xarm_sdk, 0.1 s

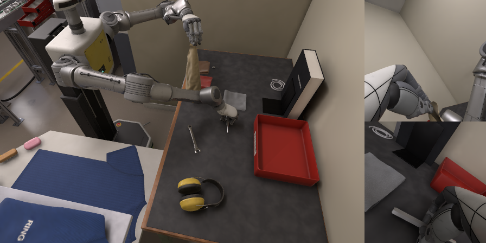R 849 -138 929, 0 5 -100, 100 -1 0, 0, tips 18 40 122, 19 62 124, 7 49 67, -11 46 60. L 631 -1 1288, 32 -64 -70, -39 58 -71, 0, tips 18 -45 135, 18 -56 136, 6 -48 132, -11 -51 132. Base. Camera 748 -877 1820, -12 61 -78, 98 19 -1
right.set_servo_cartesian([849.4, -138.2, 928.8, 179.8, -2.9, 89.7])
right.set_gripper_position(0)
right.move_thumb(17.9, 40.2, 122.5)
right.move_index(18.8, 61.8, 123.7)
right.move_middle(6.9, 49.2, 67.4)
right.move_ring(-10.8, 46.3, 60.1)
left.set_servo_cartesian([631.2, -0.9, 1288.4, -134.7, -3.8, -149.9])
left.set_gripper_position(0)
left.move_thumb(17.6, -45.3, 135.3)
left.move_index(18.2, -56.2, 135.7)
left.move_middle(6.3, -48.0, 132.1)
left.move_ring(-11.0, -51.3, 131.7)
base.move(0.0, 0.0, 0.0)

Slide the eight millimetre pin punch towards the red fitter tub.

right.set_servo_cartesian([849.4, -138.6, 926.3, 180.1, -1.9, 89.7])
right.move_thumb(15.1, 48.8, 119.2)
right.move_index(19.9, 55.4, 120.4)
right.move_ring(-10.8, 46.4, 60.8)
left.set_servo_cartesian([631.3, -0.7, 1288.5, -134.7, -3.8, -149.9])
left.set_gripper_position(1)
left.move_thumb(21.4, -74.2, 122.6)
left.move_index(21.4, -37.7, 129.2)
left.move_middle(6.2, -46.2, 131.3)
left.move_ring(-11.1, -51.8, 131.7)
base.move(0.1, 0.0, 0.0)
